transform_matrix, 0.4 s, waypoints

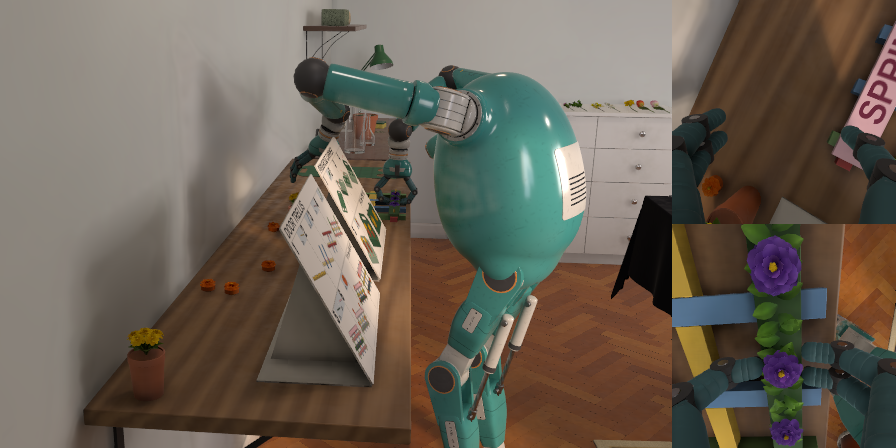R 373 -111 13, 2 2 -100, -87 -49 -3, 30, tips 0 -25 129, 12 22 130, -12 22 130. L 510 136 118, 42 -9 -90, -60 -78 -20, 107, tips 0 63 146, 12 -61 147, -12 -62 147. Base. Camera -796 1867 582, 56 -79 -27, -82 -58 1
right matrix: 0.493 -0.870 0.024 0.373 -0.870 -0.493 0.021 -0.111 -0.006 -0.031 -0.999 0.013; gripper: 0.030; thumb: 0.000 -0.025 0.129; index: 0.012 0.022 0.130; middle: -0.012 0.022 0.130
left matrix: 0.682 -0.597 0.423 0.510 -0.622 -0.778 -0.094 0.136 0.386 -0.199 -0.901 0.118; gripper: 0.107; thumb: 0.000 0.063 0.146; index: 0.012 -0.061 0.147; middle: -0.012 -0.062 0.147
base: 0.000 0.000 0.000

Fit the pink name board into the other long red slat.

right matrix: 0.493 -0.869 0.024 0.373 -0.870 -0.493 0.020 -0.111 -0.006 -0.031 -1.000 0.021; gripper: 0.039; thumb: 0.000 -0.029 0.129; index: 0.012 0.027 0.130; middle: -0.012 0.026 0.130
left matrix: 0.912 -0.205 0.354 0.508 -0.203 -0.978 -0.045 0.210 0.356 -0.030 -0.934 0.130; gripper: 0.081; thumb: 0.000 0.053 0.145; index: 0.012 -0.042 0.146; middle: -0.012 -0.044 0.147
